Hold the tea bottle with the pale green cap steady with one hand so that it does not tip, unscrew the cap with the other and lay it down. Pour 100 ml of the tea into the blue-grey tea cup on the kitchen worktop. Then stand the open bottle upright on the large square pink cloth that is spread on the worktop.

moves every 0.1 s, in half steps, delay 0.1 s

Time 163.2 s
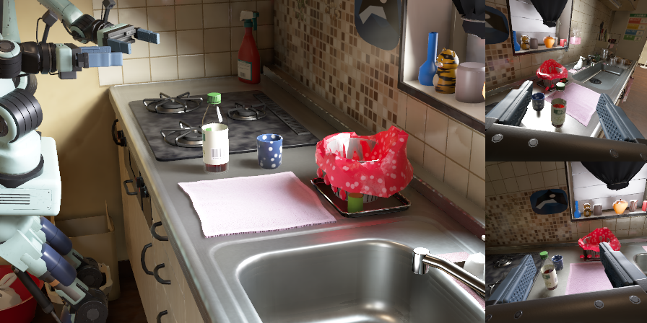C519 R431582668591507540540494409094e326549691 L434592754579507439439509422094e327547803

hold
R505502503498498502500 L502504498
R513506506493496505500 L508510497
R526512514486492512500 L515522492500502502500
R542518520479488519500 L524534488501504504500
R555524526471484525500 L530542485501506506500
R561528527468482527500 L534548483503506506500
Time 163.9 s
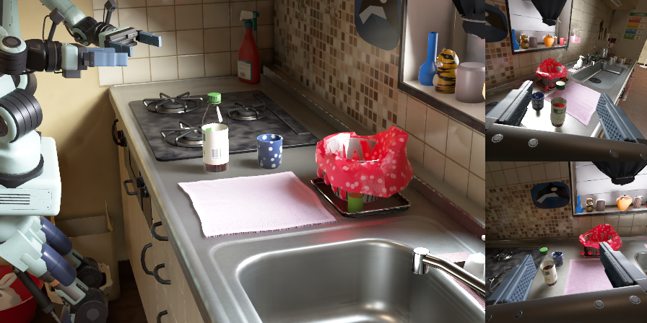C519 R436584670588519544546489412094e331547690 L437596752578508438437508423094e333546803

R563530529466480530500 L536550482503506506500
R561530529468480529500 L536550482503506506500
R559528531468480529500 L536550482501506506500
R557528532468480529500 L536550482501504506500
R558528534466480530500 L536550482501504506500
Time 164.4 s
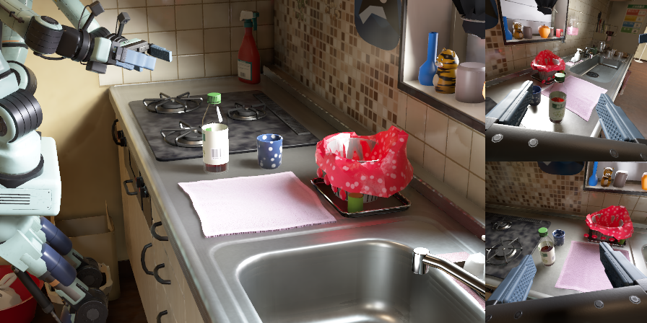C519 R448590676575546548561482423094e343543687 L444606749575512435434506425094e349547804

R556528536466480530497 L536550482503506506500
R557528540466480530500 L536550482
R555528540466480530500 L534550483503506506500
R553528544466482530500 L534550483501506506500
R552528547466482530495 L534550483501506506500
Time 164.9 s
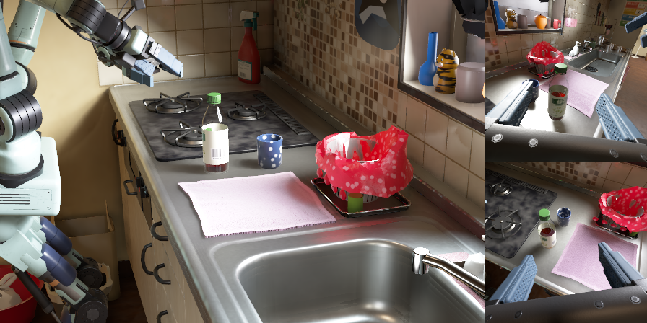C519 R459595684556570544575479437091e358541685 L451616745572516432431505428094e363550803

R550530551468480529500 L536550482501506506500
R549530555468480529497 L536550482
R545530558468480529500 L535550480503506506500
R544530562466480530495 L535550480
R540528565468480527500 L534546483503506506500
